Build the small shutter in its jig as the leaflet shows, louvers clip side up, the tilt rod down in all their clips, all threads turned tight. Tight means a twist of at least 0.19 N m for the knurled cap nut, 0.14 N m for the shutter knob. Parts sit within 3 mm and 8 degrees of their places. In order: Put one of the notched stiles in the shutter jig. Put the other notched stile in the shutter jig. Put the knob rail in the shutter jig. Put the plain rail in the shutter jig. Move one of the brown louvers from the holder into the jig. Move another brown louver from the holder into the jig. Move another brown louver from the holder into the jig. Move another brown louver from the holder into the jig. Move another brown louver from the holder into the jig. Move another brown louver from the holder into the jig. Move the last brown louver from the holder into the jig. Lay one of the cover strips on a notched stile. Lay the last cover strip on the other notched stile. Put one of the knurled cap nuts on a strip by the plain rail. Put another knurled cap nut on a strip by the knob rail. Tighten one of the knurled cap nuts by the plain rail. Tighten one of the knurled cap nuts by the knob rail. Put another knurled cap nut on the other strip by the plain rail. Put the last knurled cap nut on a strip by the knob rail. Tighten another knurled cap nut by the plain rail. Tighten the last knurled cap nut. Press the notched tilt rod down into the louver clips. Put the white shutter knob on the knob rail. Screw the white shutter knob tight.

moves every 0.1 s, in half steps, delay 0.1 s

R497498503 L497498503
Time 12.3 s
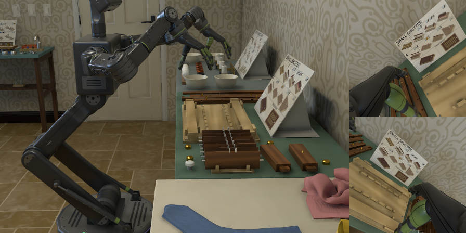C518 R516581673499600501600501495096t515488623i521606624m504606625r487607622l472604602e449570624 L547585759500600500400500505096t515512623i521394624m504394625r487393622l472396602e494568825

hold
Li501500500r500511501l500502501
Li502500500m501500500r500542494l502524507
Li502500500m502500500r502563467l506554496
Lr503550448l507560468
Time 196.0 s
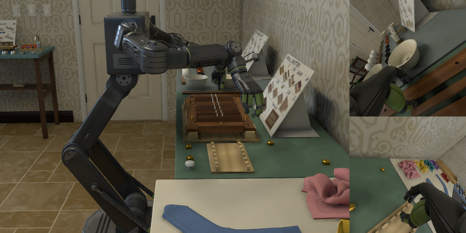C518 R561609606500600500549500413031t515524624i524570625m506570625r490540567l479539559e478558594 L562643834500600502499502400048t515485624i523423625m506422625r490460566l479461560e494579841

L499496508
L500494503
L499494493t500498500
L499496486
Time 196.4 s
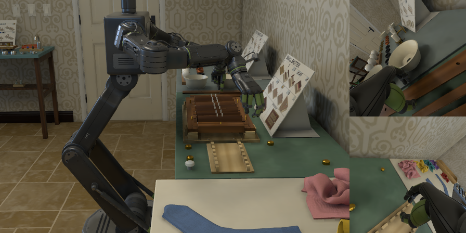C518 R561609606500600500549500413031t515524624i524570625m506570625r490540567l479539559e479558594 L562643835500600502499502400048t515485624i523423625m506422625r490460566l479461560e494579841

L498498488t500499500
hold
L497498500t500501500
hold
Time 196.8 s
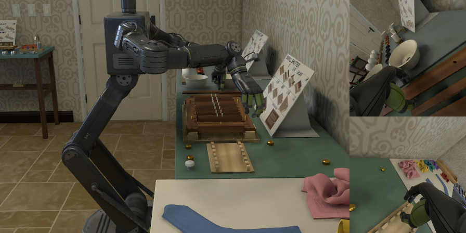C518 R561609606500600500549500413031t515524624i524570625m506570625r490540567l479539559e479558594 L562643833500600502499502400047t515484624i523423625m506422625r490460566l479461560e494580840

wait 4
L498502501499502498500
L498506501499504498500
L498504501500504500500
L498502501
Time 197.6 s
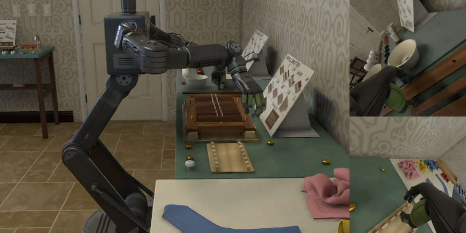C518 R561609606500600500549500413031t515524624i524570625m506570625r490540567l479539559e478558594 L562644833501600502497502400047t515484624i523423625m506422625r490460566l479461560e494580841

L497504500
L497506500
hold
hold
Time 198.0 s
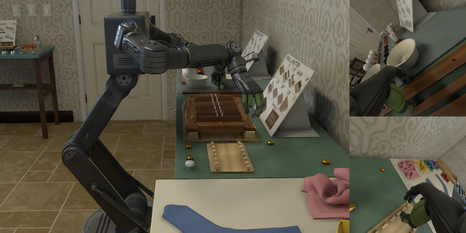C518 R561609606500600500549500413031t515524624i524570625m506570625r490540567l479539559e478558594 L562644833501600502496502400047t515484624i523423625m506422625r490460566l479461560e494580840

L498502501t500495500i500505500m500505500
hold
Li500505500m500505500
Lt501495500i500505500m500505500
Lt501495500i500505500m500505500
